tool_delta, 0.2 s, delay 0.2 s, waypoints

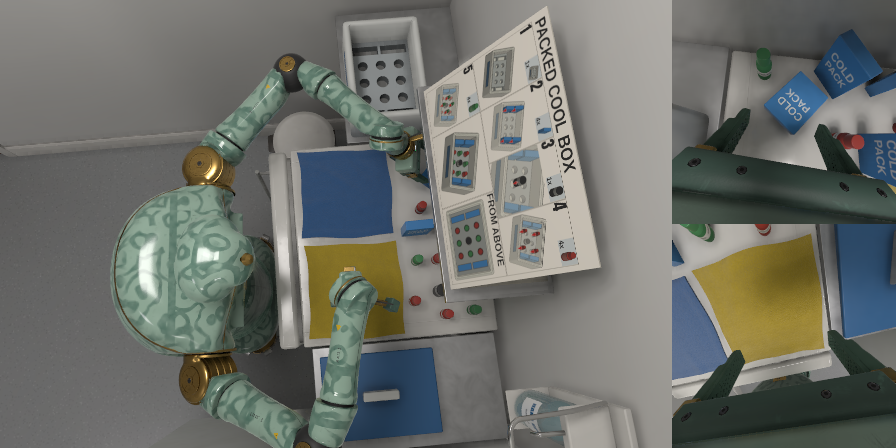R 32 1114 51, 0 100 0, 5 0 -100, 110. L 236 1199 418, 57 82 -4, -7 0 -100, 86. Base. Camera 1277, 0 98 21, 100 0 0

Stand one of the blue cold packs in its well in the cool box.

R500500501 L509505513482498526500 B500500500
